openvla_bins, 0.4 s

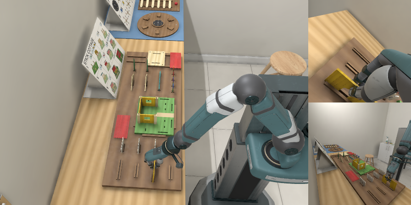R -1 286 1296, -1 65 76, -100 -5 3, 2, tips 15 36 125, 22 53 126, 4 53 126. Base. Camera 1258, 1 -65 -76

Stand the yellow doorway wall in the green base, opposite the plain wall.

134 99 94 128 128 128 0 129 138 125 127 124 125 128 125 127 128 128 128
